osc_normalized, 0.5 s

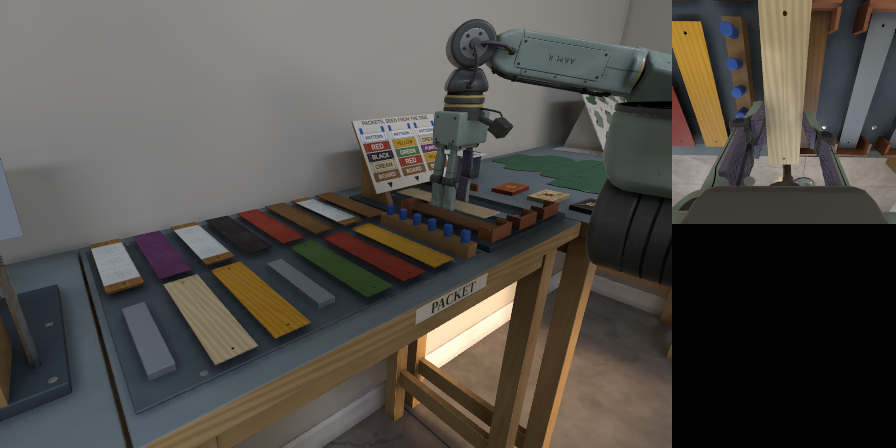R 551 -117 62, 0 1 -100, 1 -100 -1, 45. Base. Camera 151 440 260, 75 -55 -36, -59 -80 -1

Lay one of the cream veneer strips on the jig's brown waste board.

[0.002, -0.138, -0.071, 0.000, 0.000, 0.000, 0.35, 0.000, 0.000, 0.000]
